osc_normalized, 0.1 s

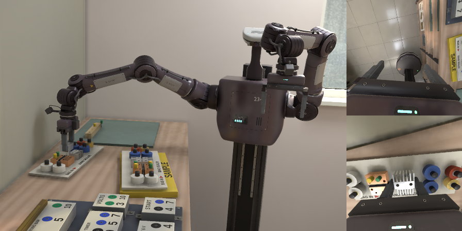R 408 -709 61, 0 0 -100, -99 -14 0, 51. L 493 137 318, 0 0 -100, 0 -100 0, 110. Base. Camera 1749 155 560, -93 -29 -22, -30 95 5

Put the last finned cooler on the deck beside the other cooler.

[0.000, 0.002, -0.015, 0.000, 0.000, 0.000, 0.24, 0.000, 0.000, 0.000, 0.000, 0.000, 0.000, -1.00, 0.000, 0.000, 0.000]
